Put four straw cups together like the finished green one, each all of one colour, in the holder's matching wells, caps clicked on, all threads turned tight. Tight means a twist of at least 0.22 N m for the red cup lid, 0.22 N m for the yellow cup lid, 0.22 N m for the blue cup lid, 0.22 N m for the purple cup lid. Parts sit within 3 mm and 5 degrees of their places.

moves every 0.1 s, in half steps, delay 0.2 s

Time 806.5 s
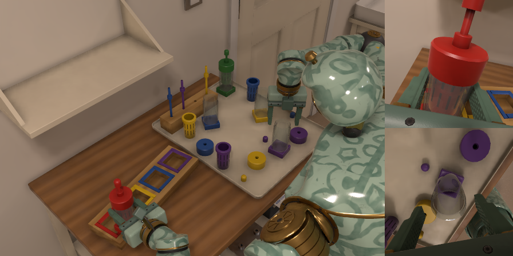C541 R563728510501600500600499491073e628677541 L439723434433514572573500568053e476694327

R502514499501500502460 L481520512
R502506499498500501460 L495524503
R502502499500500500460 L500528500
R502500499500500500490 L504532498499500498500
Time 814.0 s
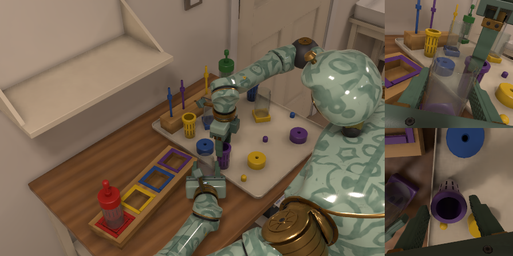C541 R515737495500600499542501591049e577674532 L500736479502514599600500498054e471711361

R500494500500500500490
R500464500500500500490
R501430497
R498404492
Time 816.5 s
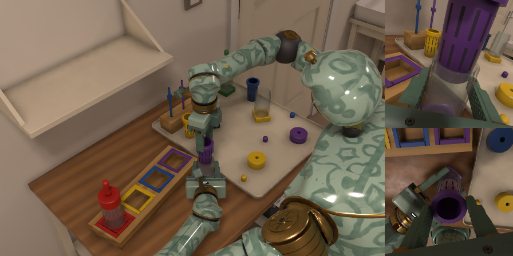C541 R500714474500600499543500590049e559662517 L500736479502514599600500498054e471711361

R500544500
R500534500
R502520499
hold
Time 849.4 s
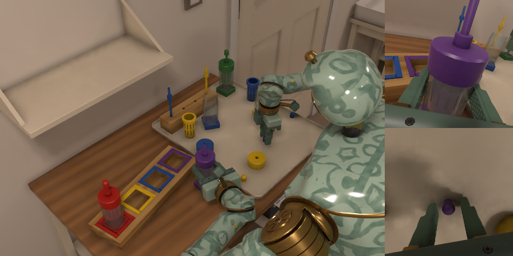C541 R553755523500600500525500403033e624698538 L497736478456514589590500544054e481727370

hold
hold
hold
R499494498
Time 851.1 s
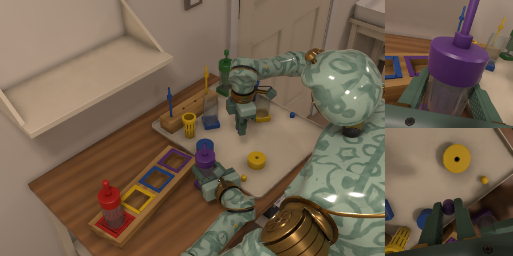C541 R525721497500600500525500403017e581684534 L497736478456513589590500544054e481727370

R436448438
R436450438
R437456440
R447474451
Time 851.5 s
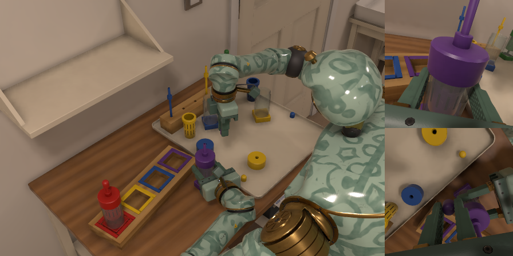C541 R511710484501600500525500403017e564675523 L497736478456513589590500544054e481727370

R461490464
R482498482
R495500496
R500500500
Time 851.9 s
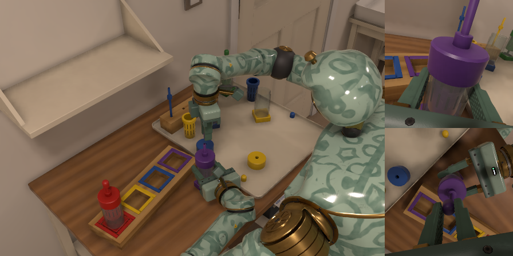C541 R500705475500600500525500403017e556672515 L497736478456513589590500544054e481727370

hold
hold
R500510500
R500522500
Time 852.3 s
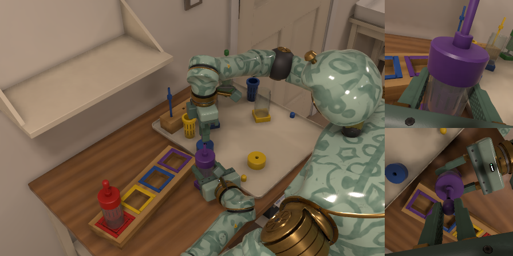C541 R500705474500600500525500403017e556672515 L497736478456513589590500544054e481727370

R500526500
R500524500
R500520500
R500520500
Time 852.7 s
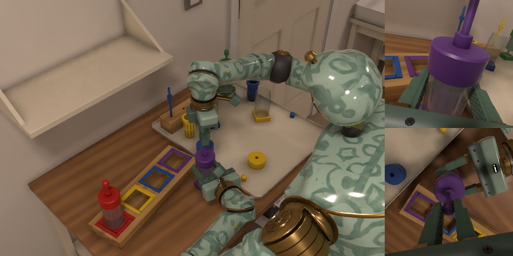C541 R500710475500600500525500403017e556675515 L497736478456514589590500544054e481727370

R500516500
R502510499
R500510500
R500512500
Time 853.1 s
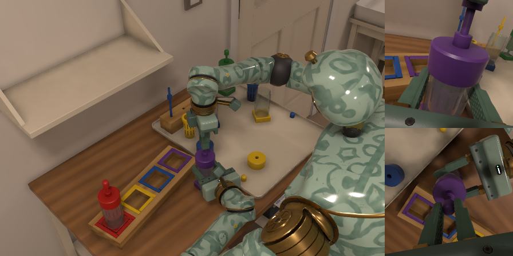C541 R500713474500600500525500403017e556677516 L497736478456513589590500544054e481727370

hold
hold
R498514501
hold
R500500500
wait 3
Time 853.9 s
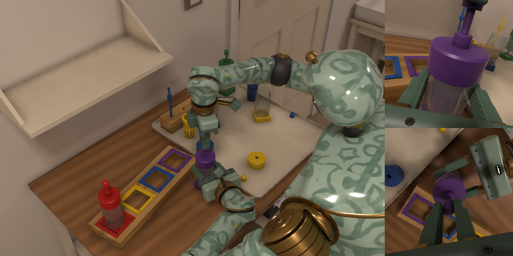C541 R500713474500600500525500403017e556677516 L497736478456514589590500544054e481727370

hold
R500498500
hold
hold
R502500499500500500517
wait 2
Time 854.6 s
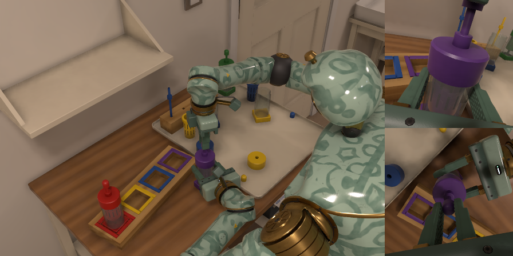C541 R500713474500600500525500403017e556677516 L497736478456514589590500544054e481727370

hold
hold
R501484502 L499484498500498500500
R502460504500498500500 L499462498500492500500
R517452525501496502500 L496444505500484500500
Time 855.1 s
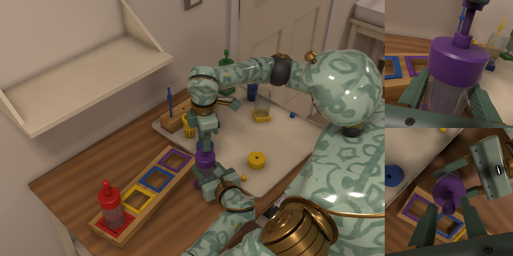C541 R500713475500600500525500403034e556677516 L497736478456514589590500545054e481727370

R540464556500494500500 L490440514500476500500
R555484580500492500500 L476456528499472498500
R559504587500490500538 L462482540499470498500
R558516589500488500500 L457496538500478500500
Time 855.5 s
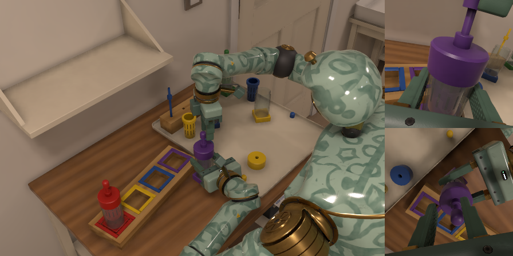C541 R504705480500600500528501404034e560672520 L496726480447514584585500553054e484729376

R560520588501488497500 L462500531500488500500
R559520587501488497500 L475498517500494500500e493488517
R560520586499488498500 L489500506
R559520587500488500500 L498498501
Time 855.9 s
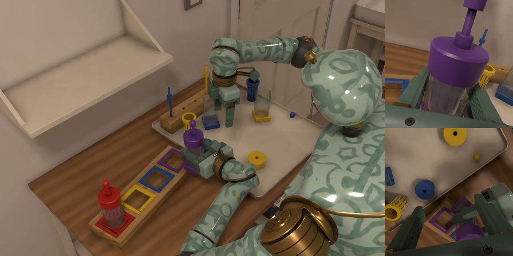C541 R518708502499600500537500407072e582673535 L487723488434515574575499567054e488730387

R559520587502488499500
R559520587502488499500
R559520587502488499500
R559520587502488499500
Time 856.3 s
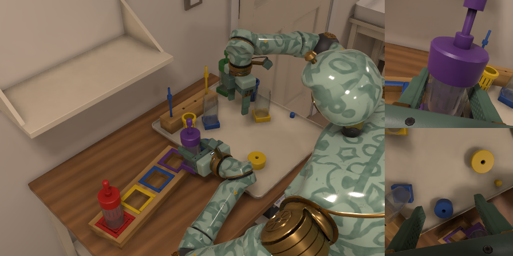C541 R530712520500600500545500411072e600675541 L486723489434515574574499567054e487730387

R559520587502488499500
R558520585500490500500
R557520583500492500500
R550518573502492499500
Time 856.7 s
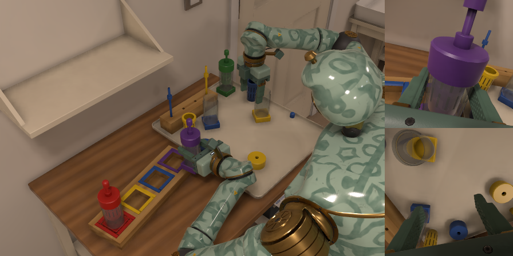C541 R543717539500600500553500415072e616676542 L486723489434515574574500567054e487730387

R539514558
R526506536502498499500
hold
hold
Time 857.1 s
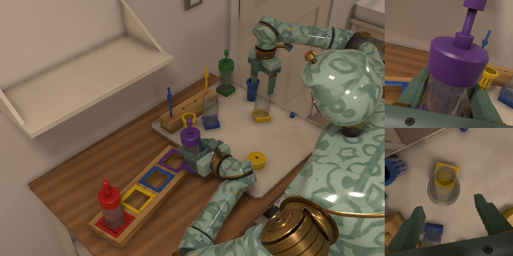C541 R553721554500600500557500418072e623676541 L486723489434515574574500567054e487730387

hold
R500500500
R500506500 L496498502
R502528499 L477500516501500502500
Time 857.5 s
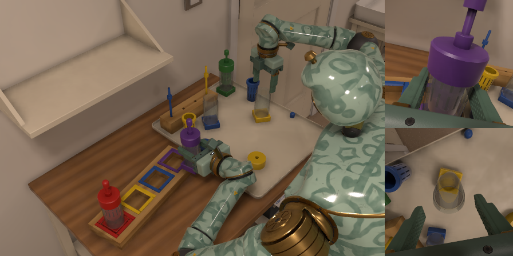C541 R553721555500600500557500418072e623676541 L486723489434515574574500567054e487730387

R504548498 L456500532
R504554498 L443500541
R504546498501500502500 L444502540498502501500
R504530498 L460510527
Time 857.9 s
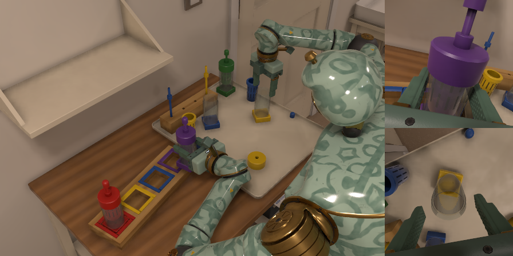C541 R554728555501600500557500418072e624680541 L479724493433514573574500567054e484726389

R504516498500500500460 L480518513501500502500
R502506499500500500460 L493524504
R499502498500500500460 L498528501
R499500498500500500490 L502530499
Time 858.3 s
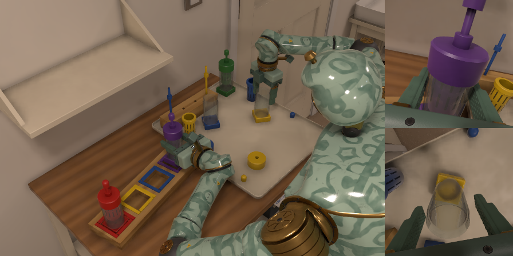C541 R554734555500600500557500418067e625681541 L472726498434513574574501567054e483724391

R502500499500500500490 L504526498500502500518
R502500499500500500490 L502514499
L501504497499500498500
hold
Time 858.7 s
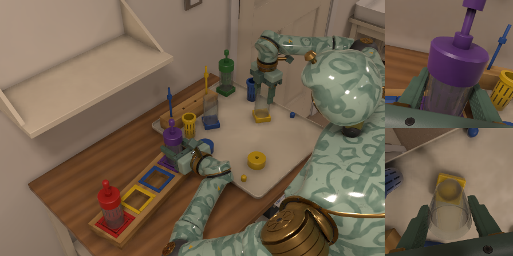C541 R554734555500600500557500418054e625682541 L472732499434513574575501567071e484726390

R499492498
R495466491500494500500
R487442480501486502500 L504498495
R470442450501476502500 L521498475
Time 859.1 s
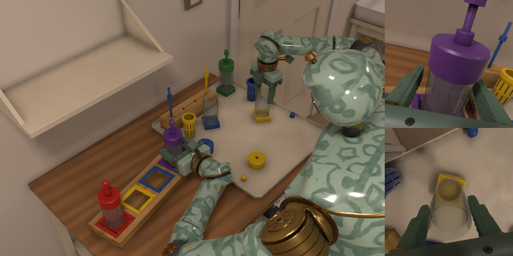C541 R554734555500600500557500418054e625681541 L472733498434513574575500567072e484726390

R451460424500464500500 L540498455500502500500
R442476411499456498500 L554500440500512500500
R440486407500452500500 L558500434500524500506e476494429
R440492407500448500500 L554500436501538502500e458468416
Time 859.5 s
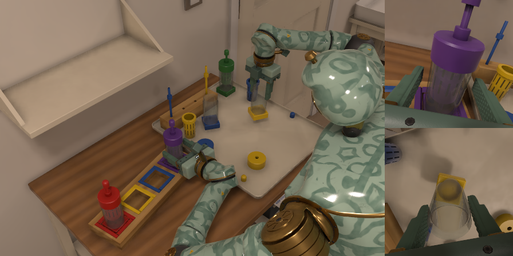C541 R546723543500600500574501433054e616677542 L478732492435514575576500565072e484728383

R440494407500446500500 L548502441501546502500
R440494407498444501500 L543506444500550500500
R440496407498442501500 L542506442500552500500
R441496409500442500500 L540506439501552502500
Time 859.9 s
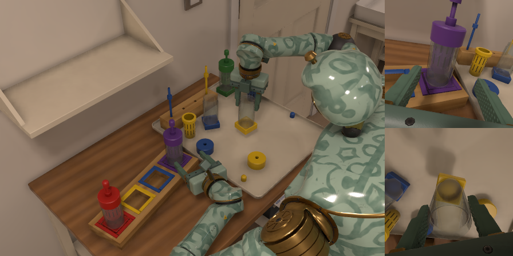C541 R533721523500600500594500466054e600676541 L489733479458514590591501542078e476720364

R440494407500442500500 L539506437500548500500
R440494407499442503500 L534508440500540500500
R441496409499444503500 L527506452500530500500
R441500409500448500500 L515506472500516500500
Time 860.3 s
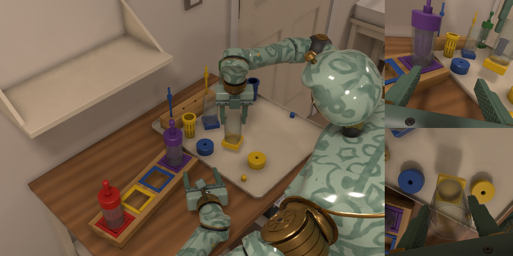C541 R520721503500600500600500509054e581674534 L497735466491513599600500509078e473710346

R440506412500450500500 L506502490500506500500
R442524415499454503500
R451544424499460503500
R469558449499468503500
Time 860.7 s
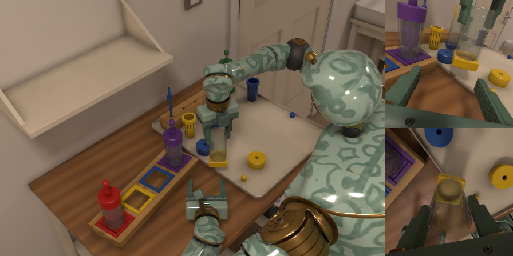C541 R507722484501600500588499547054e564673523 L500736461501513599600500499078e474708342

R483560475498478501500 L500498500
R495548494498488501500
R500528500
R503512501
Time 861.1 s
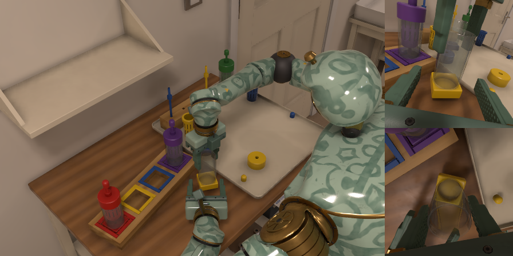C541 R501734474500600499576500565054e558679518 L500736461501513599600500499078e474708342

hold
R503508501500502500500
hold
hold
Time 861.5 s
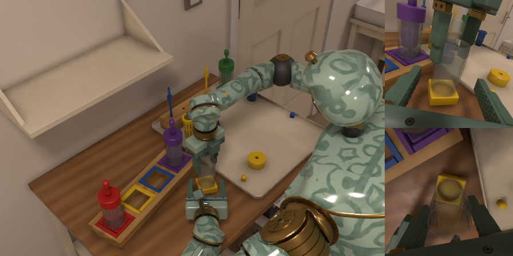C541 R501735474500600500576500565054e558679518 L500736461501513599600500499078e474708342

R500498500500500500500
hold
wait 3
R502500499500500500516
hold
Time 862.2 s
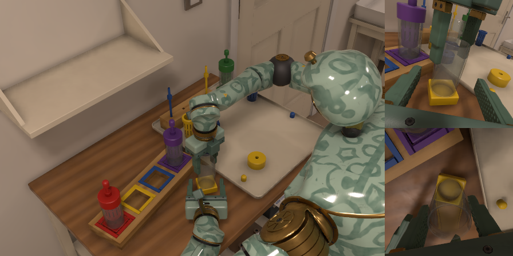C541 R501735474500600500576500565054e558679518 L500736461501513599600500499078e474708342

hold
hold
R501488502
R501462502500502500500
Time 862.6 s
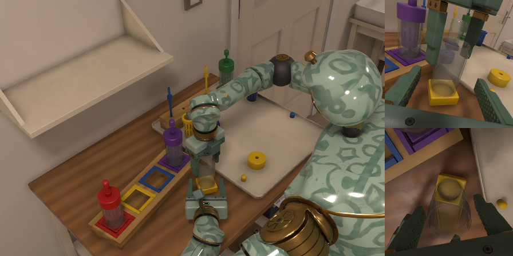C541 R501735474500600500576500565070e558679518 L499736461501513599600500499078e474708342

R502438508501490502500 L501500511
R500430530505460502500 L502500539
R500440552510432502500 L504500563
R498464566512416501500 L503498571
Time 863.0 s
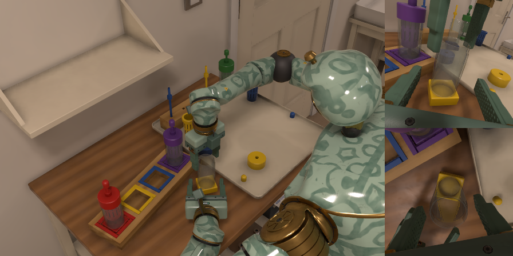C541 R501726475499600500571500570070e559671519 L499736463501513599600500499078e473709346

R498484571512412501500 L504500559
R498492569512410498500 L502500539
R497496564514410497497 L502498521498500501460
R497498563516410496500 L501498506498500501460
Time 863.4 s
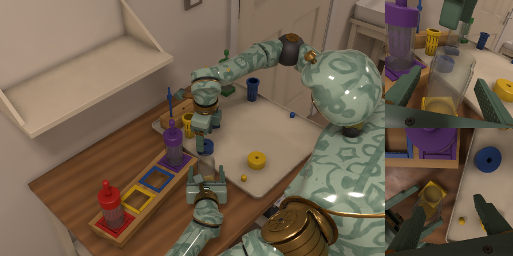C541 R500719490496600507518494598070e565662523 L500736476502513599600500498078e472712358

R496500561517410493500 L502500499500500500460
R496502561516410492500 L502500499500500500490
R493504560518412491500 L500500500499500498490
R491506561520412490500 L500500500500500500490
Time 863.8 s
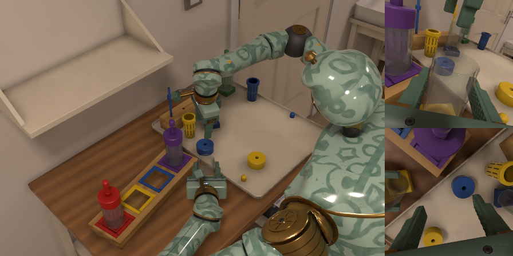C541 R499719503493599515452484586067e569658525 L500735478502514599600501498054e471711360

R487508561519412488500 L502500499500500500500
R484512560519412485500
R478516561520412483500
R473520561522414482500
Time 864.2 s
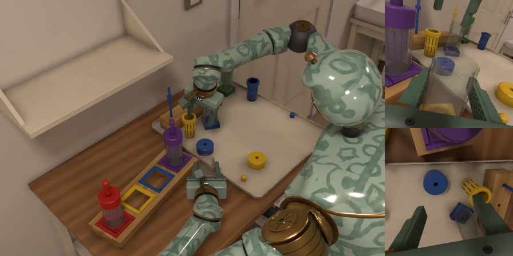C541 R497721517490597522409482536067e571656525 L500736478501514599600501498054e471711360

R468524560522418482500
R466526552519432484500
R472522537514452488500
R485510519507476496500
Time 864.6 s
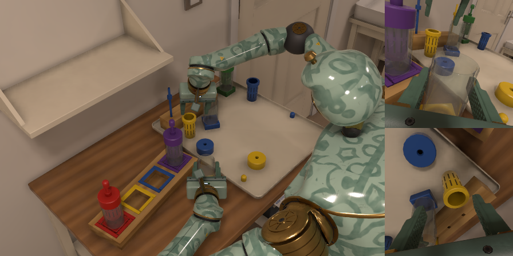C541 R491726530487595529404495474067e567658523 L500736478501514599600501498054e471711360

R496502505502492499500
hold
hold
R502522499
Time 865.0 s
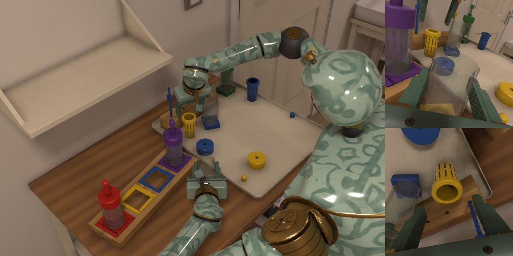C541 R488728533486594531409500458067e565660522 L500736478501514599600501498054e471711360

R502540499501502502500
R502538499
R502522499
R502510499
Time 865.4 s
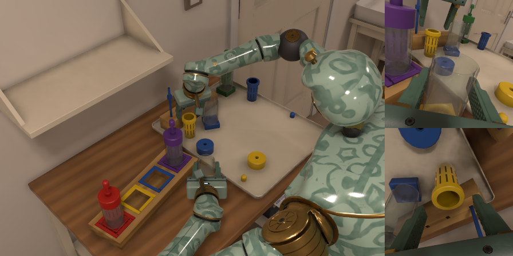C541 R488734533486594531409500459067e565663523 L500736478502514599600501498054e471711360

hold
hold
R500498500500500500460
R500498500500500500460
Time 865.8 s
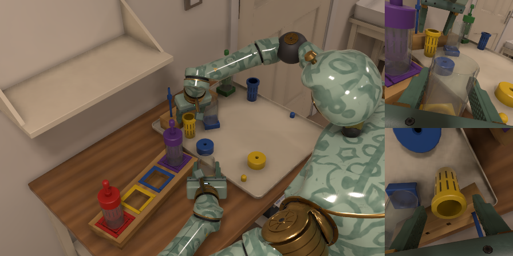C541 R488736533486594531409500459067e565664523 L500736478502514599600501498054e471711360

R500498500500500500460
R502498499500500500490
R501494497500498500490
R501470497500496500490
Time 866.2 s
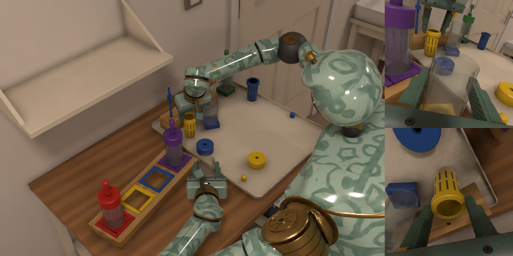C541 R488736533486594531409500459048e565664523 L500736478502514599600501498054e471711360

R503442492500492500500
R506424472500484500500
R510422450500478500500
R514430432502472499500e523456501
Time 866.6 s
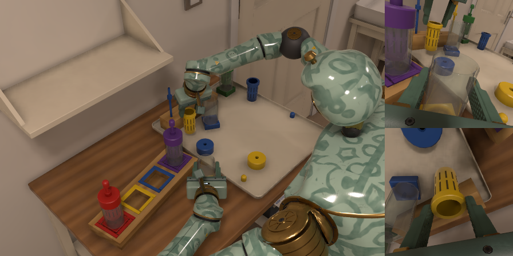C541 R488726531483594530412500453048e567657523 L500736478502514599600501498054e471711360

R519440420500468500500
R521452410500466500500
R521458406499466498500
R521462406499464498500
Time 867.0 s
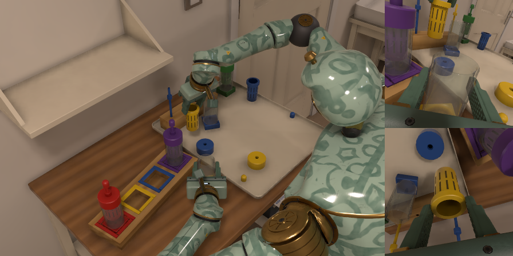C541 R492712514476594526425499434048e572648523 L500736478502514599600501498054e471711360

R522462403499464498500
R522464403499464498500
R522466403499466498500
R522476403500470500500
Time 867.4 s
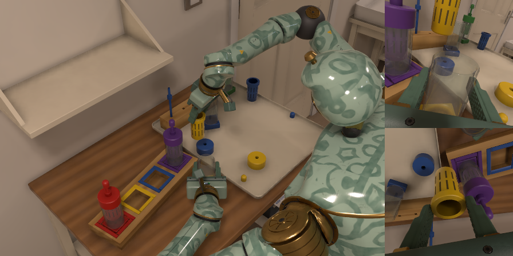C541 R496704494471594519445500417048e573642521 L500735478502514599600501498054e471711360

R522488408500474500500
R516510431498480501500
R510526459497486499500
R504522482499492498500 L500500500
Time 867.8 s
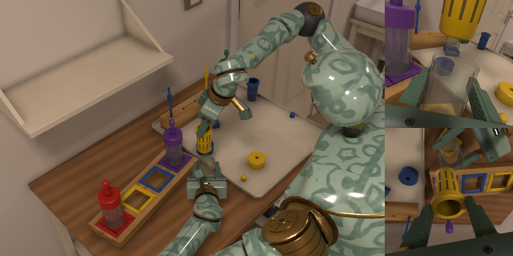C541 R500701477468594514460500408048e571639517 L500735478502514599600501498054e471711360

R501508493
R501500497
hold
hold
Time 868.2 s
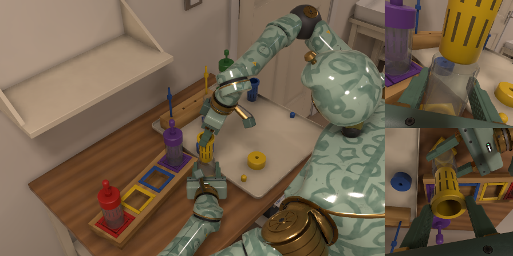C541 R501705473468594512465500406048e569640517 L500735478502514599600500498054e471711360

hold
R501500502
hold
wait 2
R501506497
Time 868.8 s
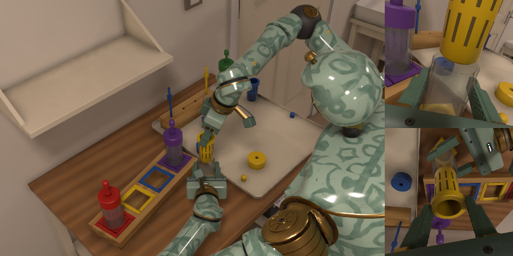C541 R501705474468594512465500406048e569640517 L500735478502514599600501498054e471711360

R501512497
R501524497
R502532499
R500542500
R500546500
